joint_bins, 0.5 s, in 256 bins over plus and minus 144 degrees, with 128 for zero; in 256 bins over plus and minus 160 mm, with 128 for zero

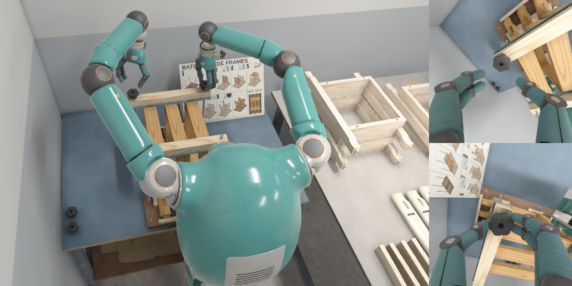R joints 113 32 -83 64 110 -93 -145, 522 -18 379, 0 1 -100, -94 -35 0, 35, tips 0 -27 145, 12 25 146, -12 26 147. L joints 126 57 -109 71 119 -98 87, 512 267 440, -8 18 -98, -58 -81 -11, 53, tips 0 36 145, 12 -35 146, -12 -34 147. Torso joints 486. Base. Camera -586 288 1360, 62 -21 -76, -24 -97 7

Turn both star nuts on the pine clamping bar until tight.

128 128 128 128 128 128 128 42 128 128 128 128 128 128 128 128 128 129 132 125 131 133 135 166 109 128 128 128 128 128 128 128 128 128 128 128 128 128
